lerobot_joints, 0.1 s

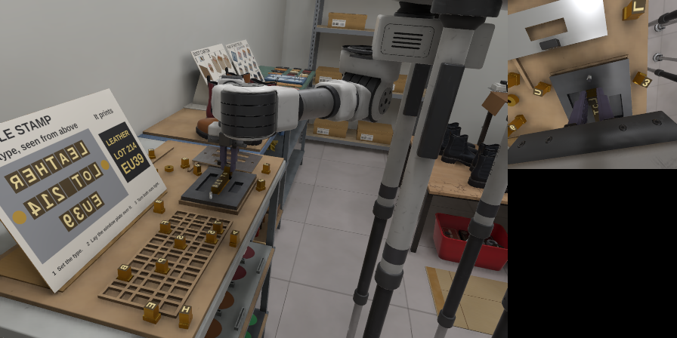R joints -64 93 96 136 93 84 17, 573 -24 66, 0 0 -100, -100 -2 0, 17. Torso joints 685. Base. Camera 268 891 502, 22 -88 -42, -96 -27 6
{"j1.pos": -63.5, "j2.pos": 93.0, "j3.pos": 96.1, "j4.pos": 136.1, "j5.pos": 92.6, "j6.pos": 83.7, "j7.pos": 16.5, "grip.pos": 16, "t1.pos": 685.5, "forward.pos": 0.0, "left.pos": 0.0, "turn_left.pos": 0.0}

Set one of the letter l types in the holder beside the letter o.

{"j1.pos": -63.9, "j2.pos": 92.9, "j3.pos": 96.4, "j4.pos": 136.1, "j5.pos": 92.8, "j6.pos": 83.6, "j7.pos": 16.9, "grip.pos": 0, "t1.pos": 685.5, "forward.pos": 0.0, "left.pos": 0.0, "turn_left.pos": 0.0}
